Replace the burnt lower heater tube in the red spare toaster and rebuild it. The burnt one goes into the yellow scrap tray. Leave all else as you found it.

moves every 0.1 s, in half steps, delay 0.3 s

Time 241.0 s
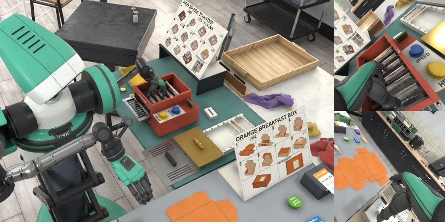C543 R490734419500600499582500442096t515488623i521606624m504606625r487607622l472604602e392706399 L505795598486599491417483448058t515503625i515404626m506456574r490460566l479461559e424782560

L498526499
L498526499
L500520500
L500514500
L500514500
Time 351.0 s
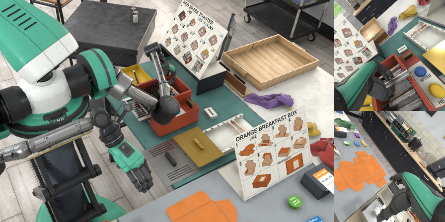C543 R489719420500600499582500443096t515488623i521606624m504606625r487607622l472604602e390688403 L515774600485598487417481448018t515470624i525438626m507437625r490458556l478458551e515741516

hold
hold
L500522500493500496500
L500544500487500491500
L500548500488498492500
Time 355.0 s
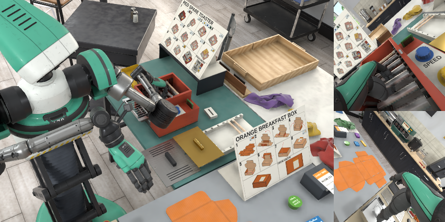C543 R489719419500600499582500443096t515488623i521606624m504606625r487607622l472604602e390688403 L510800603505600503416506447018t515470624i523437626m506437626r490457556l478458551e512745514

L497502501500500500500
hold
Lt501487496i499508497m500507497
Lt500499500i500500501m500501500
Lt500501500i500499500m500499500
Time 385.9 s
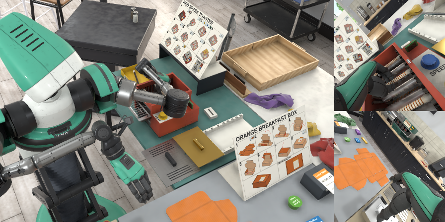C543 R489733420500600499582500443096t515488623i521606624m504606625r487607622l472604602e391702400 L513793605500600500415500447005t516463624i524443626m506443625r490457555l478458551e525736520

Lt500499500i500501500m500501500
Lt500501500i500499500m500499500
Lt500501500i500498500m500498500
Lt500502500i500498500m500498500
Lt500503500i500497500m500497500
Lt500505500i500494500m500495500r500501504l500501503
Li500495500
Lr500502507l501502506
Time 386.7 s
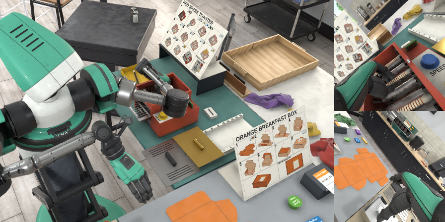C543 R489733419500600499582500443096t515488623i521606624m504606625r487607622l472604602e391702400 L513794605500600500415500447010t516466625i524441626m507441626r490457555l478458551e525736520

Li499500500r500501503l500501503
Lr500500502l500500503
Lt499500500r500500502l500500502
hold
Lr500500502
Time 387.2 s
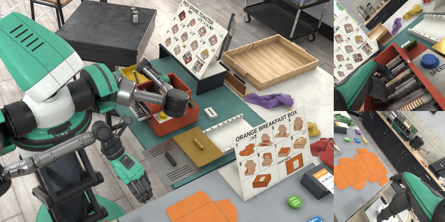C543 R489733419500600499582500443096t515488623i521606624m504606625r487607622l472604602e391702400 L513794605500600500415500447020t516470625i524435626m507436626r490459562l478460556e525736520

Lr500500502l501500501
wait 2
L498476499r500501501l500501501
L498452499
L500438500
L501442498t500502500i500498500m500498500
L508456495t500503500i500497500m500497500
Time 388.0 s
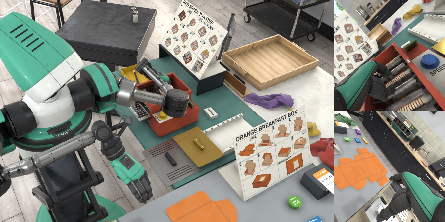C543 R489733419500600499582500443096t515488623i521606624m504606625r487607622l472604602e391702400 L513792605500600500415500447020t515470625i523436626m507436626r490459566l479460559e525736520

L516470489
L538472470
L562468447
L580474427
L584486421
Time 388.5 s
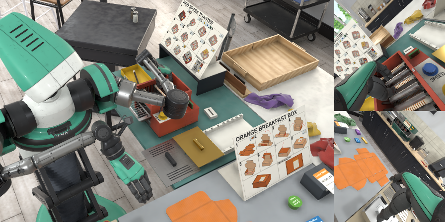C543 R489733420500600499582500443096t515488623i521606624m504606625r487607622l472604602e391702400 L514780604500600500415500447025t515473625i523433626m507433626r490460566l479461559e525736518

L579508417
L573528416
L567544414e442500408
L563550412498500499500
L557554411
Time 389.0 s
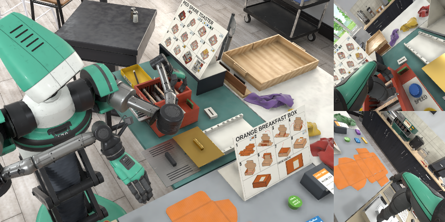C543 R489733419500600499582500443096t515488623i521606624m504606625r487607622l472604602e391702400 L533776587500600501415500447026t515473625i523433626m507433626r490460566l479461559e517736495

L548558410e437500436
L543562411e444470443
L539562409e458438454
L536560407e468420465
L532558409500498500500e478422479
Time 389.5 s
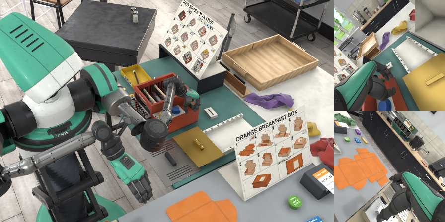C543 R489733419500600499582500443096t515488623i521606624m504606625r487607622l472604602e391702400 L548789565500600500415500447026t515473625i523433626m507433626r490460566l479461559e502737475

L526548422e488430492
L519538441e497446501
L512520467e501470503
Le504490505
hold
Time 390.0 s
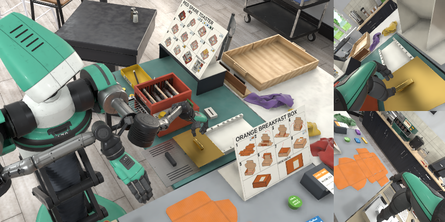C543 R489733419500600499582500443096t515488623i521606624m504606625r487607622l472604602e391702400 L556804542500600500416500446026t515473625i523433626m507433626r490460566l479461559e494720467

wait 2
R500498500
R499494502 L499500502
R499486502e498486503 Le499498502
R499480502e497476505 L500502500e500496504
R499474502e496470507 L500500500e498492506
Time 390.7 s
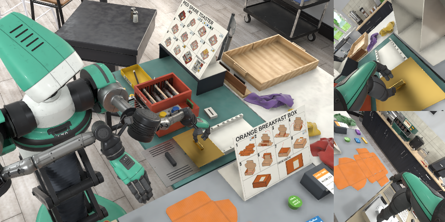C543 R489733419500600499582500443096t515488623i521606624m504606625r487607622l472604602e391702400 L558806538500600500415500447026t515473625i523433626m507433626r490460566l479461559e495716468

R499474502e496470507 Le498494506
R500466500e496466507 Le497492508
R500462500e495460508 Le496492510
R500460500e495456508 Le496490510
R499458502e495456508 Le498490511
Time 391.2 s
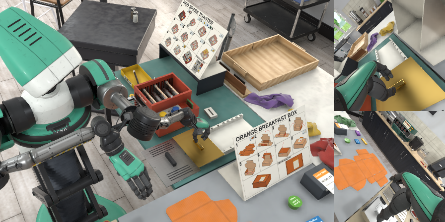C543 R489728420500600499582500443096t515488623i521606624m504606625r487607622l472604602e390697401 L558807538500600500416500446026t515473625i523433626m507433626r490460566l479461559e495714469

R499456502e497458508 L500502500e496492510
R500454500e497456508 Le495492511
R501454498e497452508 Le495490511
R500454500e496452507 Le495490511
R500456500e496454507 Le495490511
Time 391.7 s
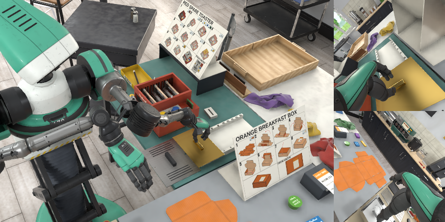C543 R489717420500600499582500443096t515488623i521606624m504606625r487607622l472604602e390686403 L558807538500600500416500446026t515473625i523433626m507433626r490460566l479461559e494712472

R498458499e497456505 Le495490511
R498460499e497458505 L498500499e494490513
R500464500e498458503 Le494488513
R501468498e498460503 Le496488514
R500474500e498468503 L500498500e498492511
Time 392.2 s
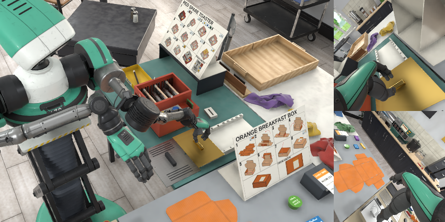C543 R489706420500600499582500443096t515488623i521606624m504606625r487607622l472604602e389674405 L558807538500600500416500446026t515473625i523433626m507433626r490460566l479461559e493709475

R500478500e499476502 Le497496508
R500484500e497484501
R501486498e499484502 L500496500
R498494499e502494501
hold
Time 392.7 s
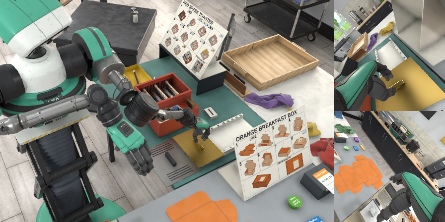C543 R489698420500600499582500443096t515488623i521606624m504606625r487607622l472604602e388666406 L558807538500600500416500446026t515473625i523433626m507433626r490460566l479461559e492706478

hold
R500498500
hold
hold
Le494508498
